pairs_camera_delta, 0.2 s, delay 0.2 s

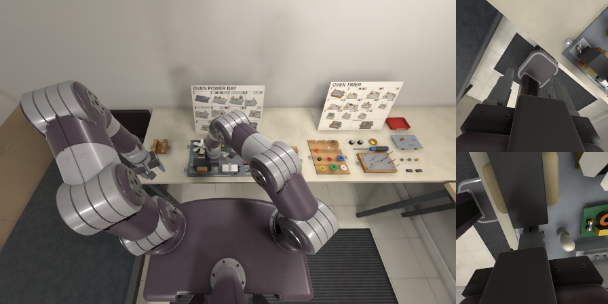R -68 68 933, 0 50 87, -1 -87 50, 2. L -329 90 754, 0 49 87, 88 -41 24, 64. Base. Camera 907, 0 -50 -87

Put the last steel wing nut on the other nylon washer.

R: position x=-6 y=+1 z=+7 rotation rx=+0.1 ry=-0.1 rz=+0.0 grip=-2 | L: position x=+0 y=+0 z=+0 | base forward=+0 left=+0 turn_left=+0.0
